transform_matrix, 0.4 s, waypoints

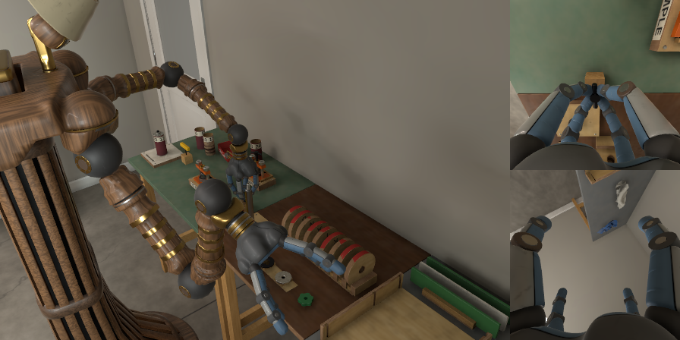R 369 -834 430, 37 -73 -57, 39 -44 81, 195, tips 0 -110 179, 109 0 179, 0 109 179, -109 0 179. L 628 60 80, 0 0 -100, 62 79 0, 14, tips 0 17 179, 16 -1 180, -1 -17 178, -17 1 179. Base. Camera 14 -1404 1131, 36 78 -51, 89 -46 -7
right matrix: 0.845 0.390 0.365 0.369 0.519 -0.438 -0.734 -0.834 -0.127 0.810 -0.573 0.430; gripper: 0.195; thumb: 0.000 -0.110 0.179; index: 0.109 0.000 0.179; middle: 0.000 0.109 0.179; ring: -0.109 0.000 0.179
left matrix: -0.788 0.615 -0.001 0.628 0.615 0.788 -0.004 0.060 -0.002 -0.003 -1.000 0.080; gripper: 0.014; thumb: 0.000 0.017 0.179; index: 0.016 -0.001 0.180; middle: -0.001 -0.017 0.178; ring: -0.017 0.001 0.179
base: 0.000 0.000 0.000

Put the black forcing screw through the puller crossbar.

right matrix: 0.845 0.390 0.365 0.369 0.519 -0.437 -0.735 -0.834 -0.127 0.811 -0.572 0.430
left matrix: -0.806 0.592 0.001 0.627 0.592 0.806 -0.003 0.066 -0.002 -0.002 -1.000 0.138; gripper: 0.000; thumb: 0.000 0.002 0.170; index: -0.008 0.002 0.165; middle: 0.000 0.003 0.166; ring: 0.006 -0.001 0.165
